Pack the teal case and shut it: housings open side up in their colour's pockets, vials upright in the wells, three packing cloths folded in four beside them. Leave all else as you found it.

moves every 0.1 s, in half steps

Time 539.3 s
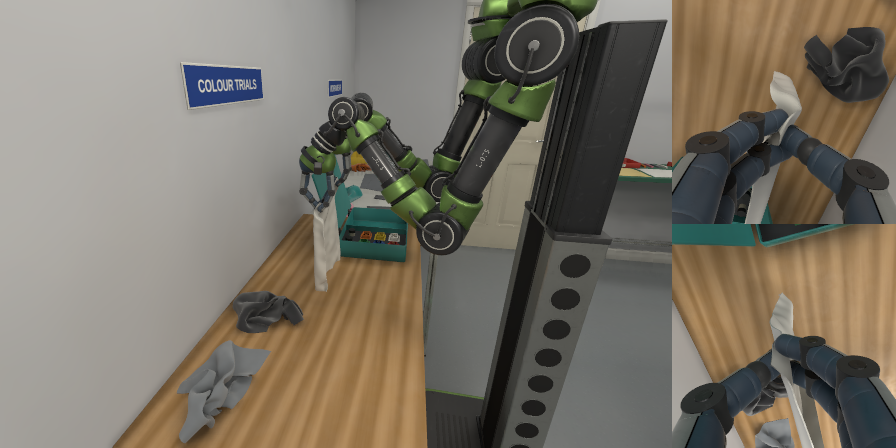C523 R501578521499600499594500465000t500495646i512502647m488505648e581581520 L488578464499600501400499505000t500505645i512495648m488501646e560581429

hold
hold
hold
hold
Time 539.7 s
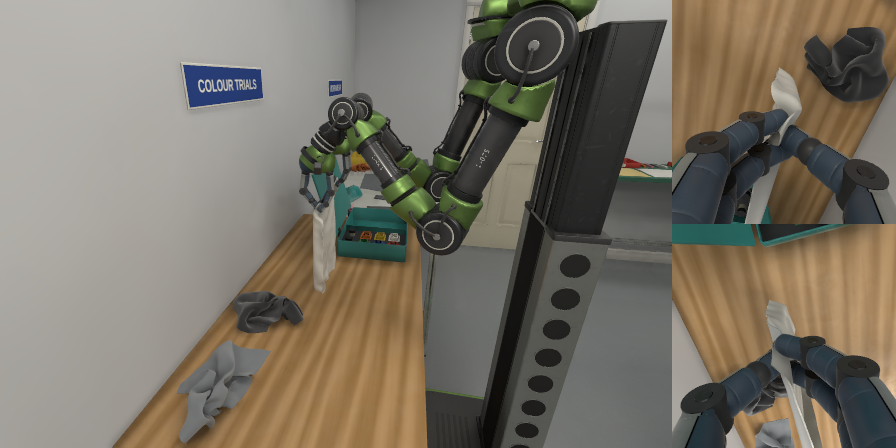C523 R501578521499600499594500465000t500495646i512502647m488505648e581581520 L488578464500600501400499505000t500505645i512495648m488501646e560581430

hold
hold
hold
hold
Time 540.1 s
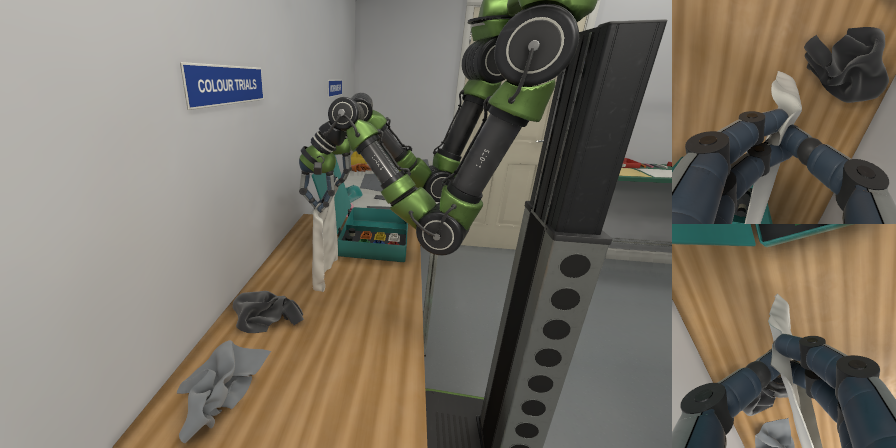C523 R501578521499600499594500465000t500495646i512502647m488505648e581581520 L488578464500600501400499505000t500505645i512495648m488501646e560581430

hold
hold
hold
hold
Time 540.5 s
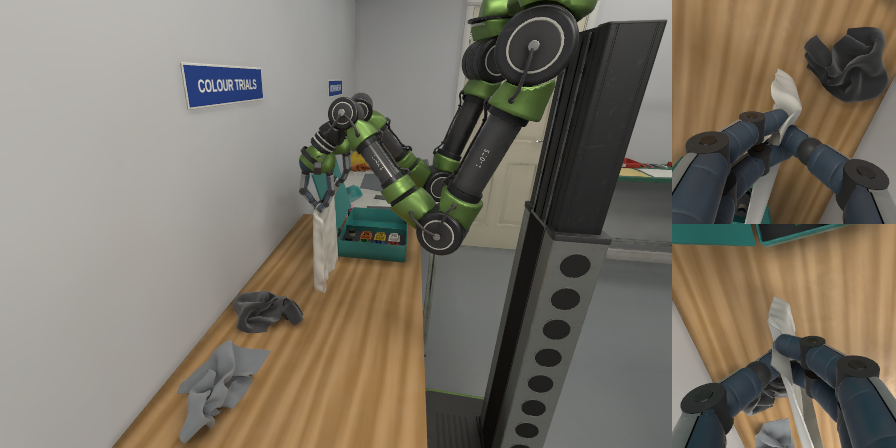C523 R501578521499600499594500465000t500495646i512502647m488505648e581581520 L488578464500600501400499505000t500505645i512495648m488501646e560581430

hold
hold
hold
hold
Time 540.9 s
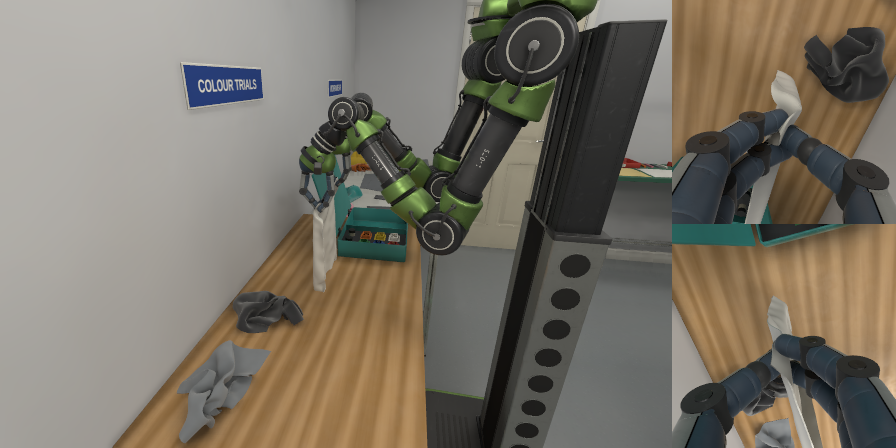C523 R501578521499600499594500465000t500495646i512502647m488505648e581581520 L488578464499600501400499505000t500505645i512495648m488501646e560581430

hold
hold
hold
hold
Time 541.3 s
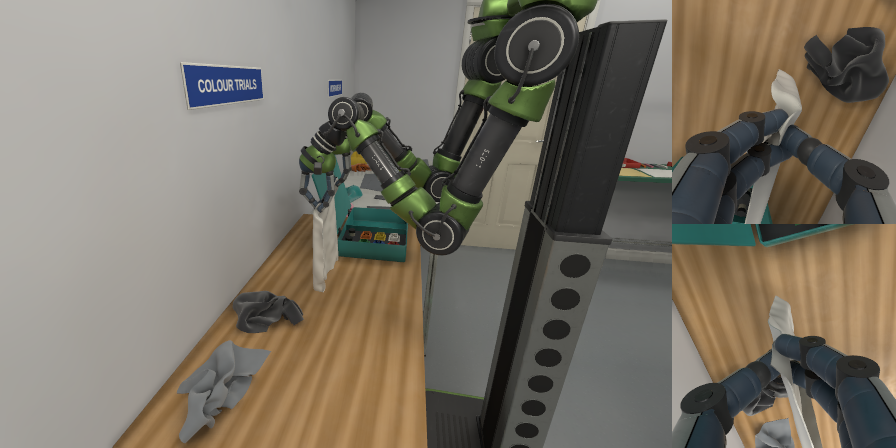C523 R501578521499600499594500465000t500495646i512502647m488505648e581581520 L488578464499600501400499505000t500505645i512495648m488501646e560581430

hold
hold
hold
hold
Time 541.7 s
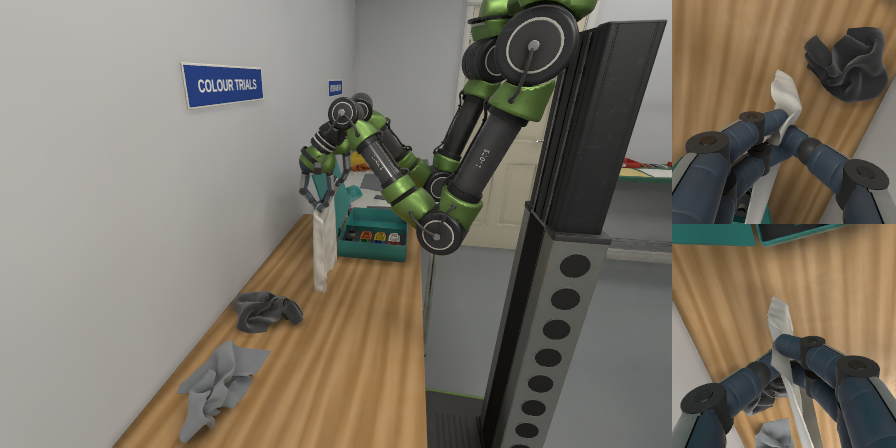C523 R501578521499600499594500465000t500495646i512502647m488505648e581581520 L488578464499600501400499505000t500505645i512495648m488501646e560581430

hold
hold
hold
hold
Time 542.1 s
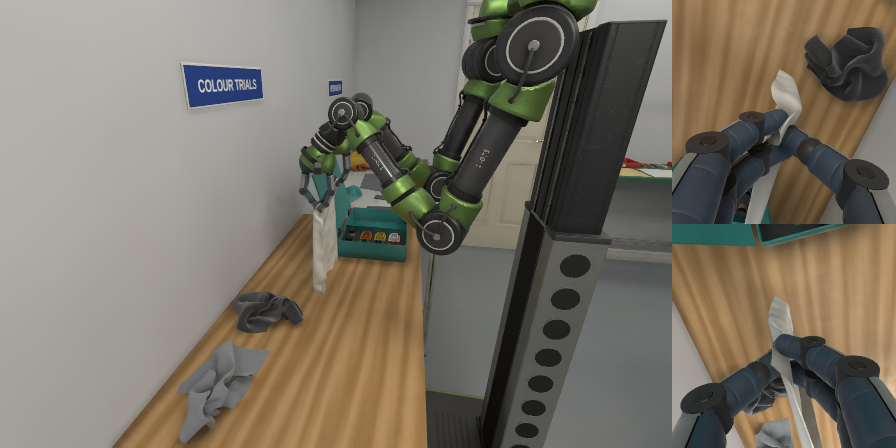C523 R501578521499600499594500465000t500495646i512502647m488505648e581581520 L488578464499600501400499505000t500505645i512495648m488501646e560581430

hold
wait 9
R500500506 L498500492
R482502510502500499500 L481500500498500501500
R460502513 L458502507498502501500
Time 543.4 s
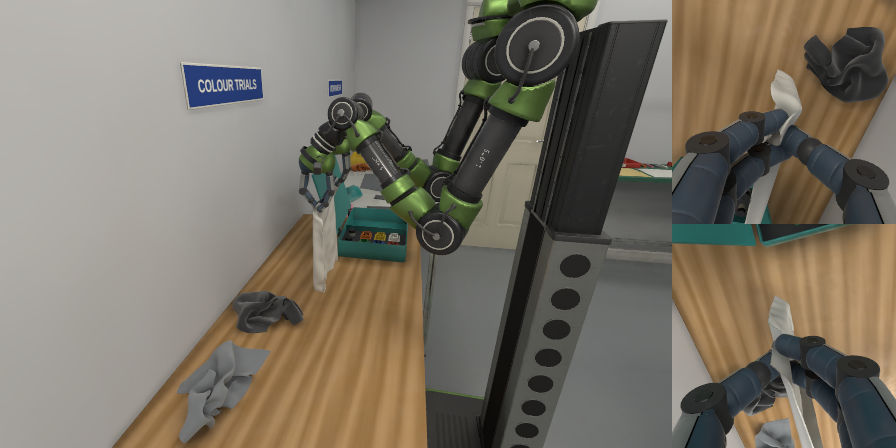C523 R500578521500600499594500466000t500495646i512502647m488505648e581580520 L487578464499600501400499505000t500505645i512495648m488501646e560580430

R440506517502498499500 L442506514498504501500
R436514516501496502500 L438514516498506501500
R459534511 L461534508
R492552502 L492552501
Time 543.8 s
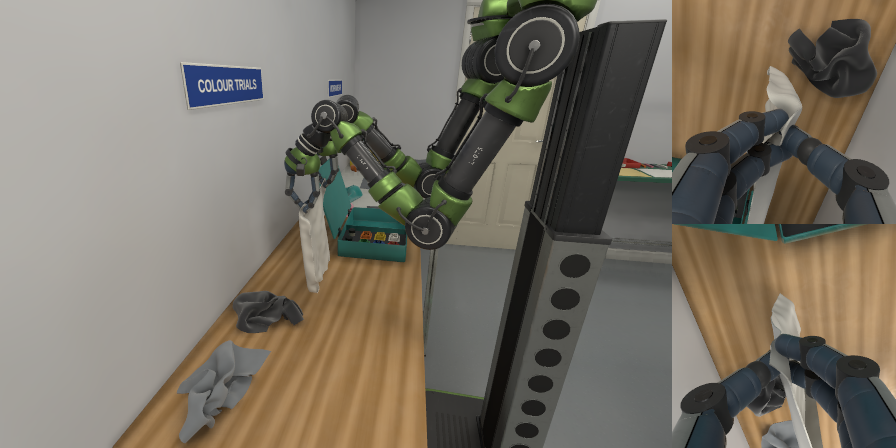C523 R490581523500600500595500468000t500495646i512502647m488505648e575578520 L477581467500600500400500508000t500505645i512495648m488501646e554578432

R526562496 L527562491
R549562491 L548560487
R565554488 L566552483
R575546486500500500500 L576544482500500500500
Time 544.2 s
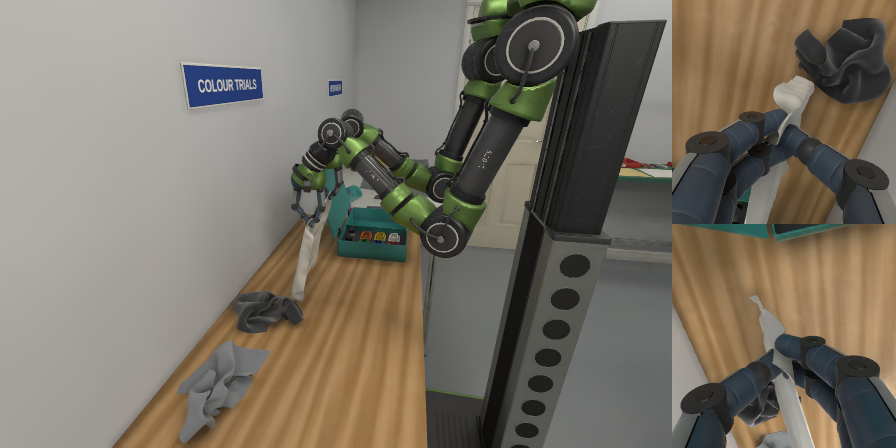C523 R496590522499600500595501468000t500495646i512502647m488505648e585582520 L483591466499600500400499508000t500505645i512495648m488501646e564582427

R577544486 L578544481
R575546486 L574546481
R572552488 L570550482
R570556488 L568554483
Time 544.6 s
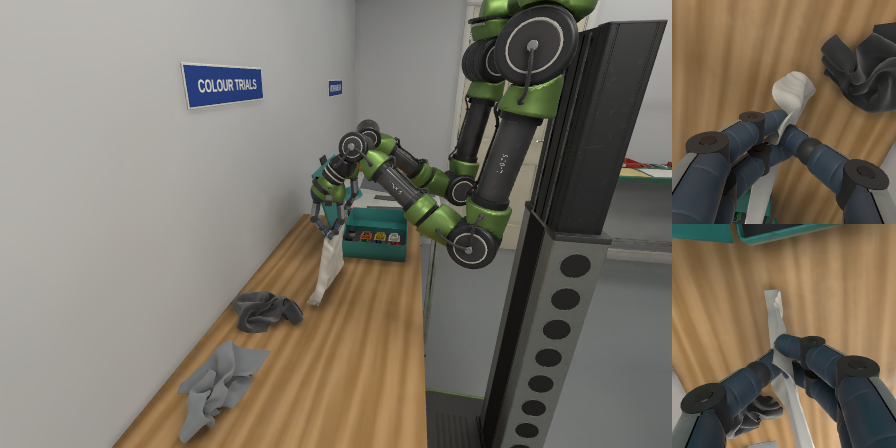C523 R508598519500600500595500469000t500495646i512502647m488505648e600585521 L496598463499600501400499508000t500505645i512495648m488501646e577585420

R568560489 L568558483
R567560487 L566560483
R565562488 L566562483
R565564488 L563562482
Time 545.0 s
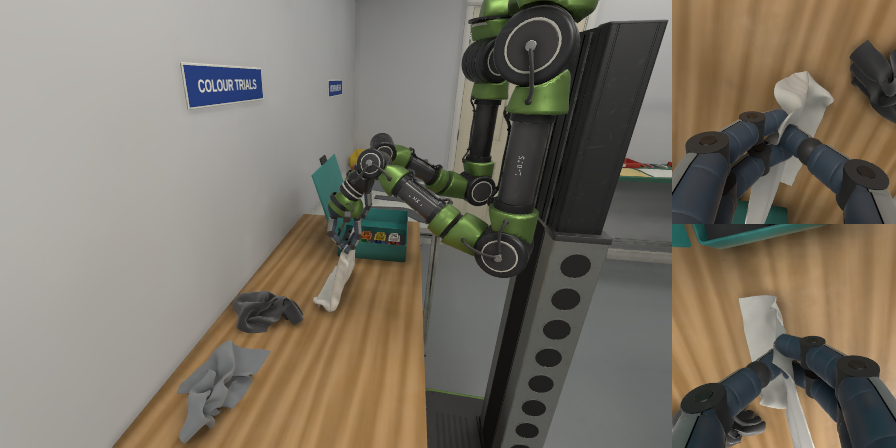C523 R519608517500600500595500469000t500495646i512502647m488505648e615585523 L507608461499600501400499508000t500505645i512495648m488501646e589585412

R563564488 L563564482
R563564488 L562564482
R564564490 L562564484
R562566491 L562564484
